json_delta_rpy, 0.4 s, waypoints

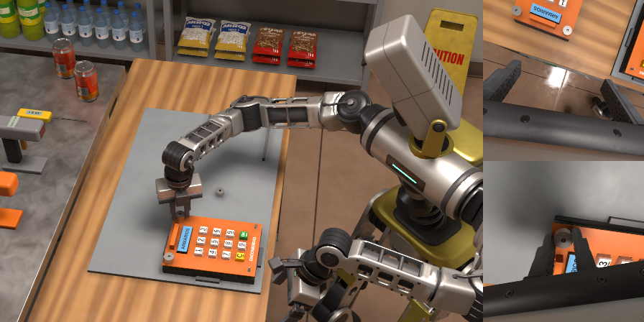R 486 -383 66, 0 0 -100, -92 40 0, 24. L 540 64 234, 33 -27 -90, -64 -77 0, 110. Base. Camera 1147 654 1472, -45 -55 -70, -79 61 3

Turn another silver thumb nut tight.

{"right": {"position": {"x": -0.4, "y": -0.1, "z": 0.7}, "rotation": {"roll": 0.0, "pitch": 0.0, "yaw": -4.5}, "grip": 0.11}, "left": {"position": {"x": -0.3, "y": -0.1, "z": 0.4}}, "base": {"forward": 0.1, "left": -0.1, "turn_left": 0.0}}
